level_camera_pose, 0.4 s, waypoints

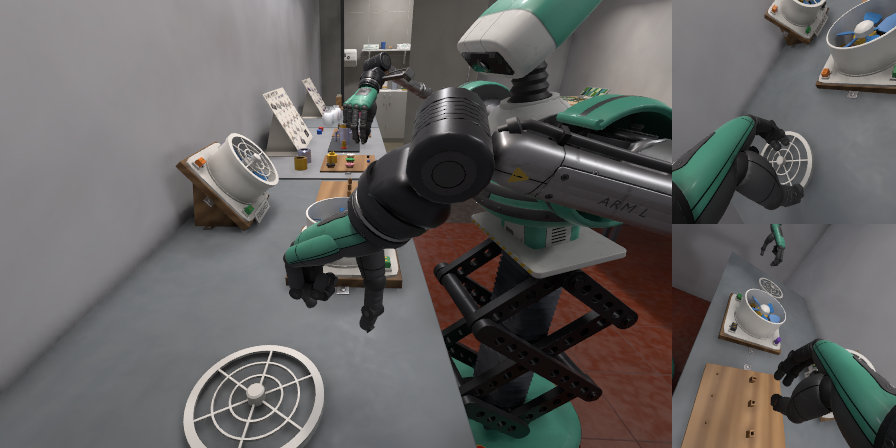R 71 192 938, -6 99 -12, -45 -13 -88, 17, tips 15 31 125, 24 63 126, 7 63 125, -10 40 66, -21 39 59. L 1 244 298, 1 100 1, 78 0 -62, 56, tips 15 -12 125, 24 -82 126, 6 -83 125, -10 -40 66, -21 -39 60. Camera 1237, -1 43 90, 100 1 0
R518548485494599488455487412017t500500500i500500500m500500500r500500500l500500500 L500561324501600501578500438056t500500500i500500500m500500500r500500500l500500500

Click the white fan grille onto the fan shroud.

R526544505498600498427497432017t500499500l500501499 L485570323500600501575500434043t500494500i500508500m500508500l499500499
